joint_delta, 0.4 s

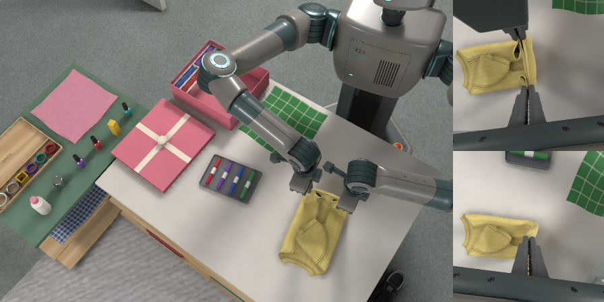R joints 111 25 -104 101 -67 79 -17, 561 -58 143, -9 9 -99, -100 2 9, 3. L joints 93 25 -79 101 100 -100 -13, 562 62 144, -9 -5 -100, -100 2 9, 4. Torso joints 591. Base. Camera 1136 56 1527, -38 -26 -89, -42 90 -8

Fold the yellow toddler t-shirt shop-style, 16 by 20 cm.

R473468505369520544410499 L497465496366495478405499 B500500500
